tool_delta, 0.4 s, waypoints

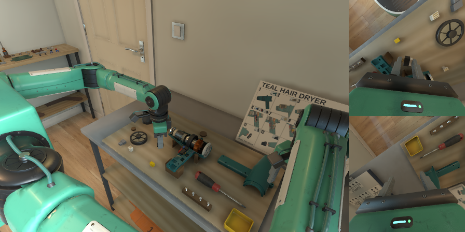R 291 441 299, 0 100 -1, -51 1 86, 72. L -50 552 587, 0 100 -1, -15 1 99, 29. Base. Camera 651, 1 58 81, 100 -2 0

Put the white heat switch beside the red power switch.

R500501500500500500500 L452460499500500437496 B500500500
